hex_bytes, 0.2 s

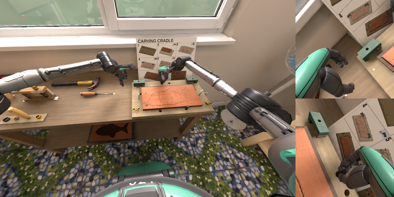R 112 479 541, 0 100 0, -65 0 76, 6, tips 15 35 124, 25 53 125, 6 59 125, -10 40 60, -21 39 55. L -145 424 471, 0 100 1, -7 1 -100, 50, tips 15 -14 124, 24 -79 125, 6 -79 125, -10 -40 66, -21 -40 59. Base. Head -6 44. Camera 510, 1 79 62, 100 -1 0

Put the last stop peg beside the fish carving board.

800800800800800800FFF8008008008008008008008008008017FF7F48008008008008008008008008007A4800800800800800800800800800800800800800800800800800800800800
